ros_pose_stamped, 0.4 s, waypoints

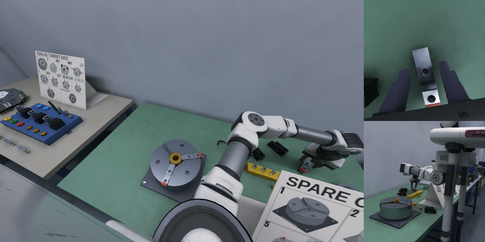R 745 -461 44, 25 -15 -96, -51 -86 0, 42. Base. Camera 247 29 614, 67 25 -70, 35 -94 0
pose: {position: {x: 0.7452, y: -0.4615, z: 0.0437}, orientation: {x: 0.954, y: -0.262, z: 0.141, w: 0.040}}
gripper: {position: 0.0418}
base: {forward: 0.0000, left: 0.0000, turn_left: 0.000}

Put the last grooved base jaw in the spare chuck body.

pose: {position: {x: 0.7454, y: -0.4616, z: 0.0389}, orientation: {x: 0.954, y: -0.262, z: 0.142, w: 0.041}}
